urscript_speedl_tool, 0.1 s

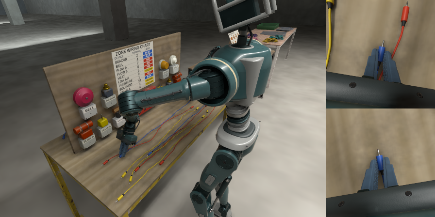R 214 729 1374, 31 86 40, 79 0 -61, 11. L -244 729 757, -30 87 -40, -80 0 60, 11. Base. Camera 744, -1 51 86, 100 3 0

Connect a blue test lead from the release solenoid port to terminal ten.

speedl(in_tool([0.018, 0.001, -0.059, 0.16, 0.00, -0.21]), a=5) # right
rq_move(255) # right
speedl(in_tool([0.019, 0.003, -0.048, -0.13, 0.01, 0.22]), a=5) # left
rq_move(255) # left
set_base([0.000, 0.000, 0.00])
